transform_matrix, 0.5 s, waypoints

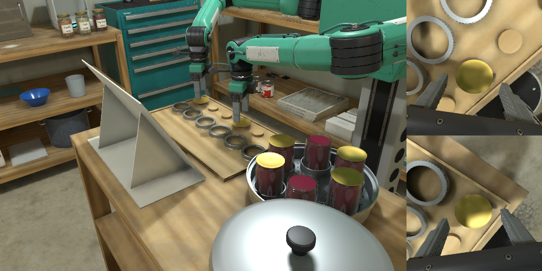R 482 -412 836, 0 0 -100, -74 -68 0, 79. L 484 -166 835, 0 0 -100, -84 -54 0, 79. Base. Camera 1136 624 1326, -47 -74 -49, -83 56 -5
right matrix: 0.677 -0.736 -0.002 0.482 -0.736 -0.677 -0.005 -0.412 0.002 0.005 -1.000 0.836; gripper: 0.079
left matrix: 0.537 -0.843 0.000 0.484 -0.843 -0.537 0.000 -0.166 0.000 -0.001 -1.000 0.835; gripper: 0.079
base: 0.000 0.000 0.000

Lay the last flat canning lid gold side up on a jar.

right matrix: 0.681 -0.732 0.003 0.483 -0.732 -0.681 -0.004 -0.411 0.005 0.001 -1.000 0.809
left matrix: 0.544 -0.839 -0.004 0.484 -0.839 -0.544 0.000 -0.166 -0.002 0.003 -1.000 0.808
base: 0.000 0.000 0.001
